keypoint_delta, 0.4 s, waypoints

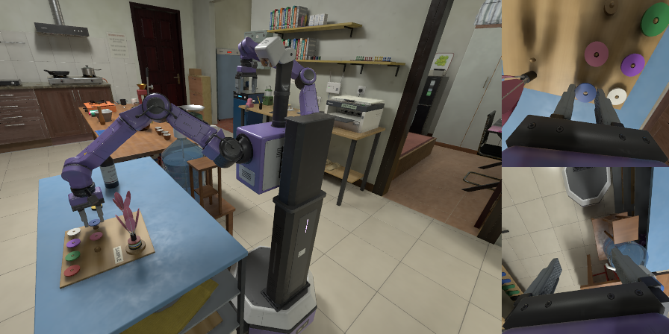R -20 147 1285, 0 100 0, -79 0 -61, 94. L -566 562 678, 0 100 0, -78 0 -63, 37. Base. Camera 604, 2 42 91, 100 -4 0

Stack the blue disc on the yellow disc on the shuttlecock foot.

R501500500499500500499500500 L465457561504499509494499490 B500500500
